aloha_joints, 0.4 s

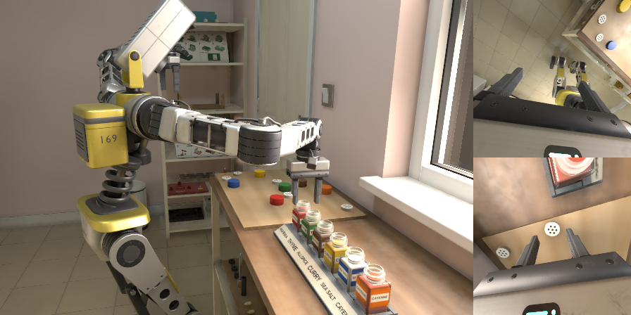R joints 75 79 -78 107 -94 88 -37, 388 -398 69, 0 0 -100, -90 44 0, 54. L joints 159 60 -114 114 -45 110 -124, 280 259 360, 0 0 -100, 0 -100 0, 110. Torso joints 412. Base. Camera -340 -1083 452, 56 79 -25, 82 -58 0
[2.767, 1.045, -1.988, 1.994, -0.780, 1.921, -2.172, 1.00, 1.312, 1.384, -1.369, 1.862, -1.633, 1.535, -0.644, 0.49, 0.412, 0.000, 0.000, 0.000]

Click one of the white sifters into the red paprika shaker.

[2.767, 1.045, -1.988, 1.994, -0.780, 1.921, -2.172, 1.00, 1.239, 1.367, -1.405, 1.844, -1.679, 1.437, -0.640, 0.49, 0.412, 0.000, 0.000, 0.000]
